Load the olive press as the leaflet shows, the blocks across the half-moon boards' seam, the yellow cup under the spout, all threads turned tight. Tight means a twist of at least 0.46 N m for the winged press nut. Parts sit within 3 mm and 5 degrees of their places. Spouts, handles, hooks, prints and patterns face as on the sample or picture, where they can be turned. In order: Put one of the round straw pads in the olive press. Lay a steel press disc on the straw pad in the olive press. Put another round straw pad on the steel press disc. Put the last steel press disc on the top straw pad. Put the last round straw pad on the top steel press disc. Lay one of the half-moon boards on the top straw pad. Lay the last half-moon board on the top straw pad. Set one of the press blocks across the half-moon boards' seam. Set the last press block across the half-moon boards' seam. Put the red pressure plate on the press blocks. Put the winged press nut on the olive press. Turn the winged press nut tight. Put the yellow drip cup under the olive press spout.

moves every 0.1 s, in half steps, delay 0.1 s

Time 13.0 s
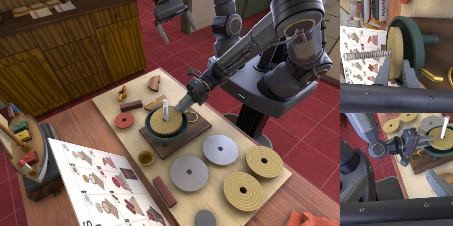C548 R506587426544566438411522460110e543523502 L500632367429544445535590526022e569544365

L505502504526500470500
L509496506518502477500
L514484510509502488500
L520472513502498496500
L533468515500494500500
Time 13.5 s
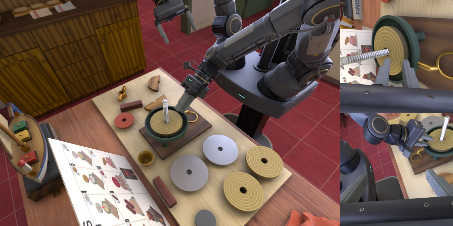C548 R506587426544566438411522460110e542523502 L501630369441567455553574540022e580537363

L543472513498486501514
L553490502495472503500
L562514494492460505500
L573534488487450506500
L575542484487446506500
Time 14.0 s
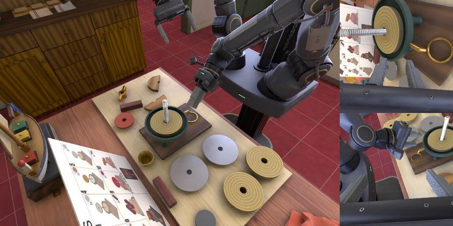C548 R506587426544566438411522460110e542523502 L515629370452563439541578548036e582533368

L579548484487444506500
L578546485487444506500e426550532
L574544487487446506500e431552526
L565538490489454505500
L550528493493466504500
